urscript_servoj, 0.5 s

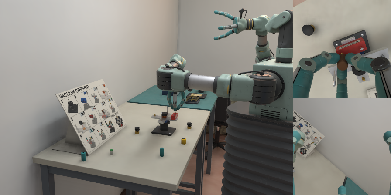R joints 89 59 -19 130 -124 90 -84, 424 -219 561, 82 57 -7, 58 -81 12, 142, tips 0 -82 147, 71 41 147, -71 41 147. L joints 91 15 -83 87 -131 120 148, 519 31 137, 0 0 -100, -45 89 0, 12, tips 0 15 146, 12 -6 146, -12 -7 146. Torso joints 359. Base. Camera -241 1242 538, 60 -76 -24, -78 -62 1
servoj([1.5612, 1.0227, -0.3307, 2.2645, -2.1625, 1.5769, -1.4716]) # right
rq_move(0) # right
set_thumb([0.000, -0.082, 0.147]) # right
set_index([0.071, 0.041, 0.147]) # right
set_middle([-0.071, 0.041, 0.147]) # right
servoj([1.5847, 0.2683, -1.4525, 1.5200, -2.2792, 2.0933, 2.5783]) # left
rq_move(233) # left
set_thumb([0.000, 0.015, 0.146]) # left
set_index([0.012, -0.006, 0.146]) # left
set_middle([-0.012, -0.007, 0.146]) # left
set_torso([0.359])
set_base([0.000, 0.000, 0.0000])

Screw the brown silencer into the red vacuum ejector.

servoj([1.5724, 0.2695, -1.4546, 1.5229, -2.2852, 2.0845, 2.5837]) # left
rq_move(255) # left
set_thumb([0.000, 0.005, 0.141]) # left
set_index([0.000, 0.002, 0.139]) # left
set_middle([-0.001, -0.001, 0.140]) # left
set_base([0.000, 0.000, -0.0003])
